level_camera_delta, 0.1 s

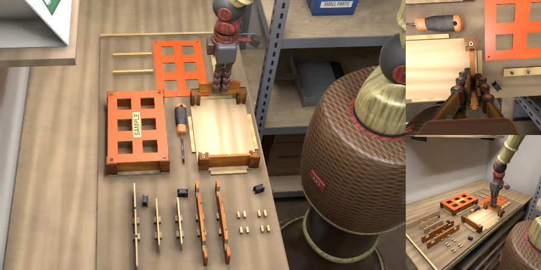R 109 1117 1162, -1 100 3, -10 -3 99, 7. Base. Camera 1208, 4 75 66, 100 -5 0

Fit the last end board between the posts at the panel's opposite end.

R498502501496500500493 B500500500
